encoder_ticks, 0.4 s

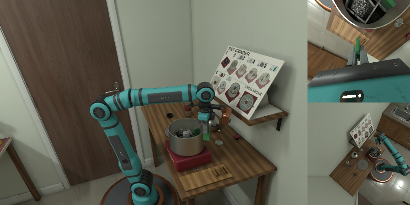R joints 1 -18 106 -2 91 20, 476 -14 278, 1 -3 -100, 36 93 -3, 9. Camera 385 -924 926, -16 88 -45, 99 12 -12
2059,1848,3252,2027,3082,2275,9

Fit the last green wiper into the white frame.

1952,1757,3277,2040,3156,2049,0
